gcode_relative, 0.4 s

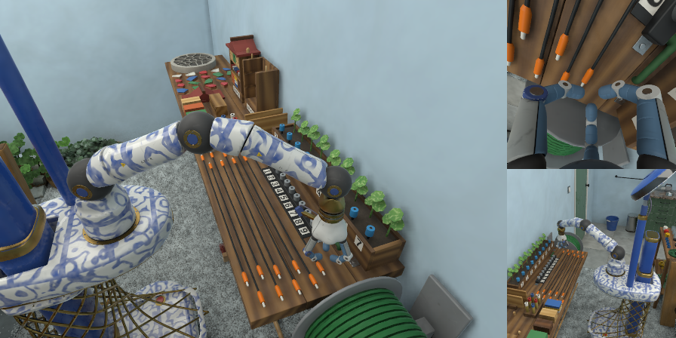R 608 -297 55, 0 -6 -100, 100 0 0, 24, tips 0 -20 133, 17 10 132, -17 10 132. Base. Camera 278 -726 750, 24 76 -61, 95 -32 -3

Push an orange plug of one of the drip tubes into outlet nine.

G91 G1 X-5.8 Y6.8 Z-38.2 A0.3 B1.8 C0.0 S23.9
